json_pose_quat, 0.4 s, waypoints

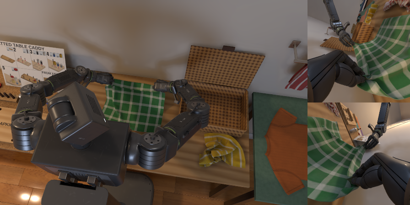R 570 -168 147, 41 26 -88, -11 97 23, 0, tips 13 32 105, 17 43 106, 7 41 106, -10 38 102, -23 40 92. L 571 103 147, 41 -27 -87, 11 96 -24, 0, tips 10 -32 105, 17 -40 105, 2 -41 106, -11 -38 102, -24 -40 92. Base. Camera -160 -248 1420, 45 6 -89, 14 -99 1
{"right": {"position": [0.570, -0.168, 0.147], "rotation": [0.216, -0.027, 0.968, 0.126], "gripper": 0.000, "thumb": [0.013, 0.032, 0.105], "index": [0.017, 0.043, 0.106], "middle": [0.007, 0.041, 0.106], "ring": [-0.010, 0.038, 0.102], "little": [-0.023, 0.040, 0.092]}, "left": {"position": [0.571, 0.103, 0.147], "rotation": [0.214, 0.030, 0.968, -0.130], "gripper": 0.000, "thumb": [0.010, -0.032, 0.105], "index": [0.017, -0.040, 0.105], "middle": [0.002, -0.041, 0.106], "ring": [-0.011, -0.038, 0.102], "little": [-0.024, -0.040, 0.092]}, "base": [0.000, 0.000, 0.000]}

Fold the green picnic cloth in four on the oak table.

{"right": {"position": [0.589, -0.167, 0.140], "rotation": [0.241, -0.028, 0.963, 0.116], "thumb": [0.016, 0.061, 0.090], "index": [0.016, 0.027, 0.099], "middle": [0.004, 0.033, 0.101]}, "left": {"position": [0.590, 0.105, 0.141], "rotation": [0.245, 0.029, 0.962, -0.118], "thumb": [0.016, -0.060, 0.091], "index": [0.016, -0.026, 0.099], "middle": [0.004, -0.033, 0.102], "little": [-0.023, -0.041, 0.092]}}
